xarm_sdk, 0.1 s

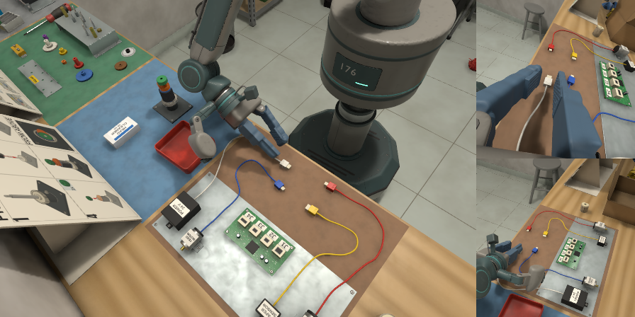R 588 -4 52, 4 87 -49, 100 -3 4, 24. Camera 919 219 650, -37 -39 -84, -62 78 -9
arm.set_servo_cartesian([587.7, -4.1, 51.9, 175.6, -60.7, 92.4])
arm.set_gripper_position(225)

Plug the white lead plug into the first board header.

arm.set_servo_cartesian([587.5, -3.0, 48.6, 175.7, -60.8, 92.3])
